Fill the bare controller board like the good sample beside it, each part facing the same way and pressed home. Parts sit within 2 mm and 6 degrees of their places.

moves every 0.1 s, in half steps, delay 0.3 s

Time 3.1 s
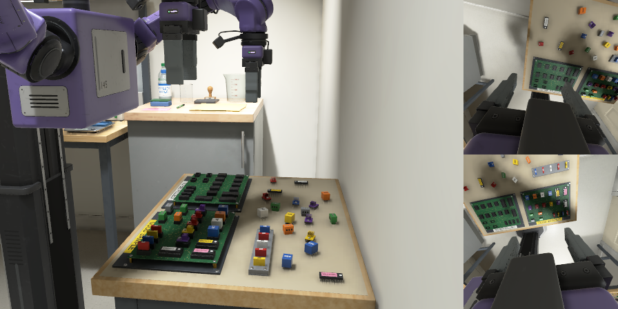C514 R480518448500600500487500401094e422472389 L516536524500600500487500401094e482464599

R501500497
R504500483
R509500462 L500502500500498500460
R516500427 L504514500500484500460
R523500396 L508532499500466500460
R530500370 L519562499500434500460
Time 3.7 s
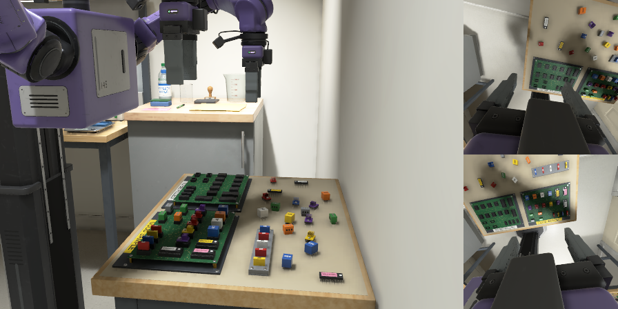C514 R481518447500600500487500401094e421473388 L516536524500600500487500401094e482464599

R535500355 L525588499500406500500
R536500348 L532612500500382500500
R536500348e484542487 L537624500500370500500
R535502346 L537628500499364498500
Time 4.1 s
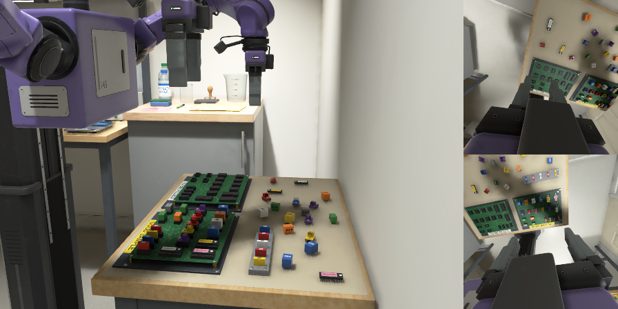C514 R484518433500600501487501401094e417479385 L517540524500600500503500400024e483466598

R535502346 L537628500499364498500
R535502344 L534620499499372498500
R536500346 L530608501499386498500
R536498346 L524582501499410498500
